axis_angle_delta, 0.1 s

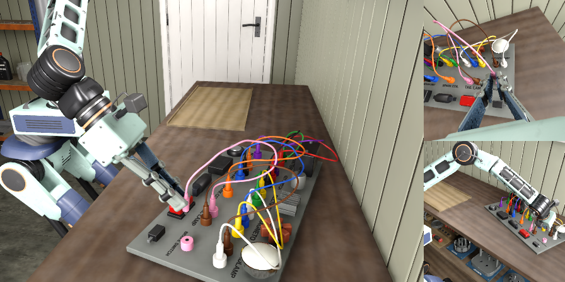R 494 -533 123, 66 -3 -75, -5 -100 0, 10. Base. Camera 600 -1015 446, -8 91 -40, 100 9 0

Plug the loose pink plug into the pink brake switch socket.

position: -0.1 -0.2 -2.6; rotation: -0.02 -0.71 0.71 3.1; gripper: 0.0
base: 0.0 0.0 0.0
